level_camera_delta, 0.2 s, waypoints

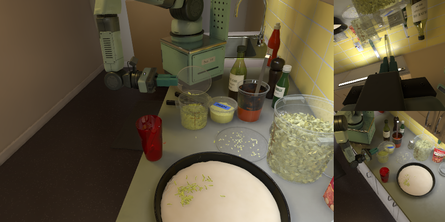R 2 338 690, 98 0 -20, 20 -15 97, 6. Camera 1443, -4 56 83, 100 8 0

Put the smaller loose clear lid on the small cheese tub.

R499506496579500483494
